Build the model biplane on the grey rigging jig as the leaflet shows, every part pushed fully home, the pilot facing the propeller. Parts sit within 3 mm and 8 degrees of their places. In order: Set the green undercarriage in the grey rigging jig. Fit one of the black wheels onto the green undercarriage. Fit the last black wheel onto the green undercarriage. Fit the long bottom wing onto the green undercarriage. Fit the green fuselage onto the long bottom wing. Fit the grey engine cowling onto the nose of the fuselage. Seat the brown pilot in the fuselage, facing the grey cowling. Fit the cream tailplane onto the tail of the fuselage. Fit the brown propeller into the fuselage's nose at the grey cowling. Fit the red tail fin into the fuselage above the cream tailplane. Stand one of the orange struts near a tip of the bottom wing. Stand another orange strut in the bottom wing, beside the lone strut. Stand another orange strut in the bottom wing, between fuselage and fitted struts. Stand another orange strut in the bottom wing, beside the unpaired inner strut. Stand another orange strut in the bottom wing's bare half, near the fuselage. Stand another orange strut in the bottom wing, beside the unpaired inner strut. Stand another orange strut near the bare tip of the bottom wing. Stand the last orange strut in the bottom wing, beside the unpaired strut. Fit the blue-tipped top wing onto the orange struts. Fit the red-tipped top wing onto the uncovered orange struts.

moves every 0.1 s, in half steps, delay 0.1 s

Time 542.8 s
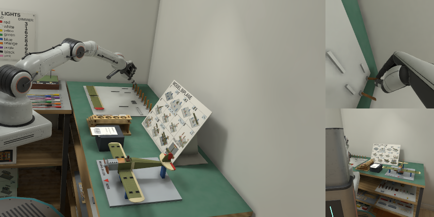C522 R478682799564571531465490593000t521555676i523576678m509561597r486557586l470557577e404607661

R500432494
R500412489500500503500m500500496r499501496l500501497
R500402480497504506500
R501412453493510513500m500501497r499502498
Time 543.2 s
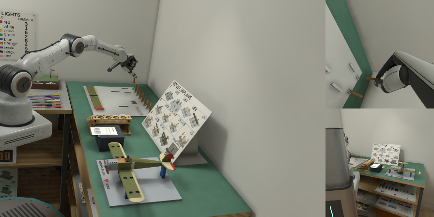C522 R478666798563571531465490593000t521556676i523576678m509562592r486558581l470559574e403598659

R502438425489516520500
R504464408486520523500m500502498r500502499l500500499
R504484400483522525500
R507496397483522528500
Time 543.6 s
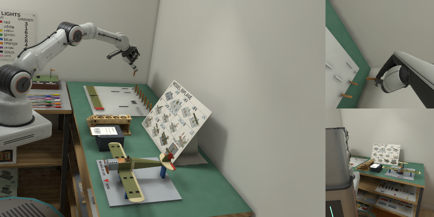C522 R478655781555581518478493597000t521556676i523576678m509564589r486560580l469559572e402582650

R506496395482522530500
R504496397480524528500
R504496400480524525500
R506498401482526524500
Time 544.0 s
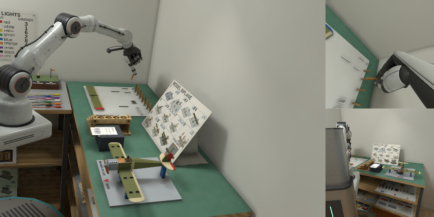C522 R479655759539592500494502600000t521556676i523576678m509564589r486560580l469559572e402573641

R504498402482528524500
R504500402480528523500
R504500408480528520500
R506498409482530518500
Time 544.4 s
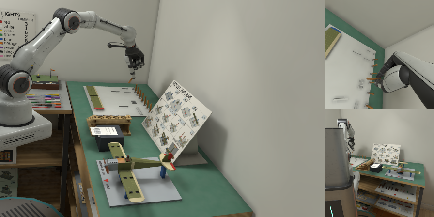C522 R479655737522596483513514598000t521556676i523576678m509564589r486560580l469559572e402568635

R504500411480530517500
R504500414480530514500
R503502415480532514500
R504500417482532513500
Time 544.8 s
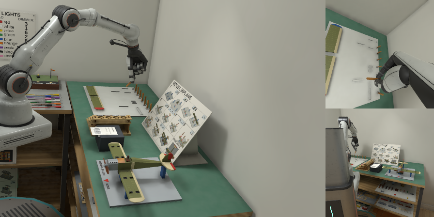C522 R480655717505595468532529590000t521556676i523576678m509564589r486560580l469559572e402565630

R504500419480532511500
R503502418480532511500
R503500418482532510500
R504500417480532508500
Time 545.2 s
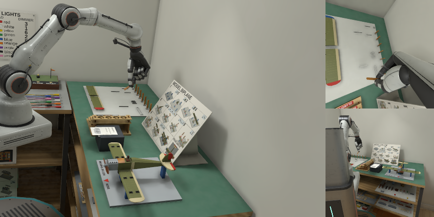C522 R480655699488590458550543575000t521556676i523576678m509564589r486560580l469559572e403563627

R504502419482530507500
R503502421480532506500
R504500419480532506500
R503502421482532504500
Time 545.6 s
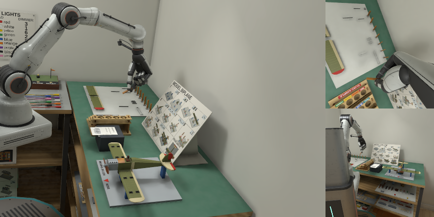C522 R480655681472583452564554555000t521556676i523576678m509564589r486560580l469559572e404562623

R503502421482532501500
R502502422480532500500
R503502424480532500500
R503502424479532499500
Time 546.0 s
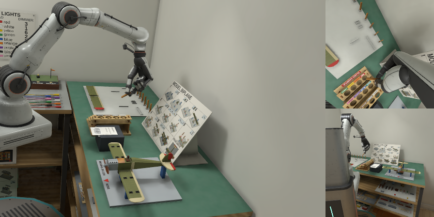C522 R480655664459577450574560530000t521556676i523576678m509564589r486560580l469559572e405560620

R503502424479530499500
R502502425480530497500
R500500424480532497500
R500500424479532496500
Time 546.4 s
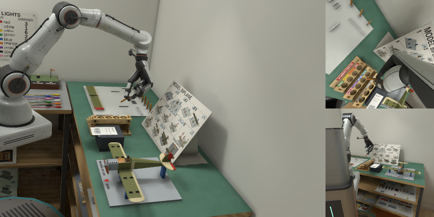C522 R480655648448571452580560503000t521556676i523576678m509564589r486560580l469559572e406560616

R503500424480530494500
R502502425480528494500
R500502424479530493500
R500502424477530491500
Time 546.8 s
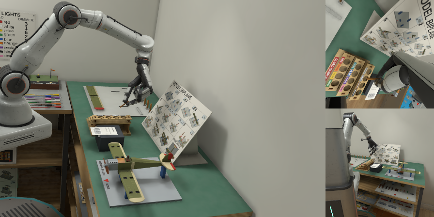C522 R481655632440567456580555476000t521556676i523576678m509564589r486560580l469559572e408559613

R500500424477530491500
R500500426479528490500
R499500425479528490500
R499500428479526490500
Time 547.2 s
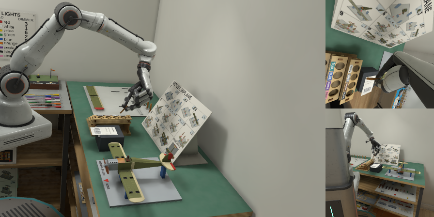C522 R481655615436566461575543450000t521556676i523576678m509564589r486560580l469559572e409559610

R499500428479526487500
R499500428477526486500
R499500428477526486500
R499500428476526487500
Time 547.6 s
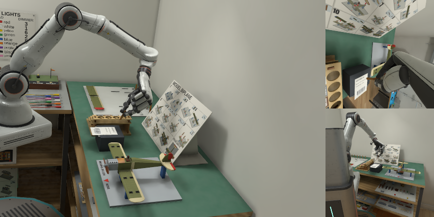C522 R481655600435567464566527430000t521556676i523576678m509564589r486560580l469559572e411559606

R497500429477526489500
R497500429479524487500
R499502428477524486500
R499504431477526486500
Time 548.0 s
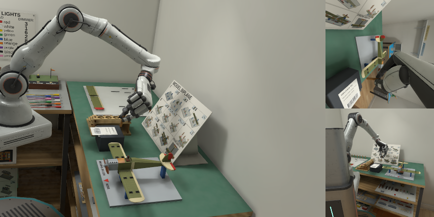C522 R481655584435569467552508415000t521556676i523576678m509564589r486560580l469559572e414560603

R497510435479524487500
R497530449483518491500
R497546466487512496500
R497548483493506499500
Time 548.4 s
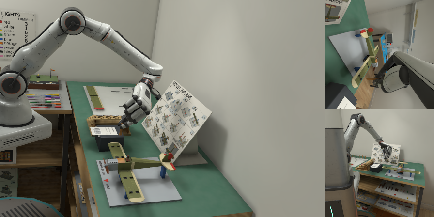C522 R481660572436570469537492407000t521556676i523576678m509564589r486560580l469559572e419564600

R500540494
R499522499
hold
hold
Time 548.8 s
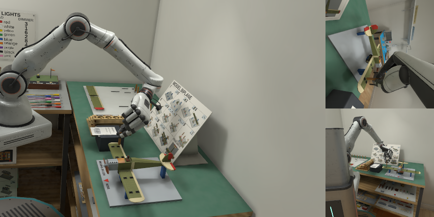C522 R481667570435569468535490407000t521556676i523576678m509564589r486560580l469559572e422567601

hold
hold
hold
R497498503
hold
